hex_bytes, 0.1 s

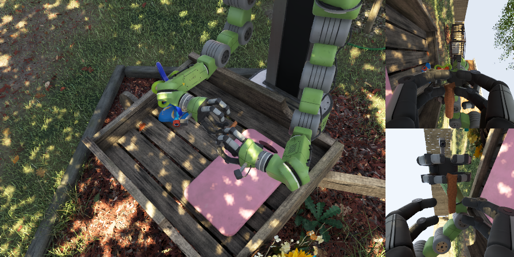R 28 778 634, 81 11 -58, -11 99 4, 42, tips 18 -29 130, 18 29 131, -18 29 130, -18 -29 131. L -3 784 569, -79 12 60, -7 -99 11, 9, tips 18 17 128, 18 -8 127, -18 -16 130, -18 16 130. Camera 1420, -9 78 62, 99 11 0

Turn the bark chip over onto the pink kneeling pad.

80A7FA78D71682B7B0AA28008008008008008008008008008008008008137B67C98FB770834EDF800800800800800800800800800800800800
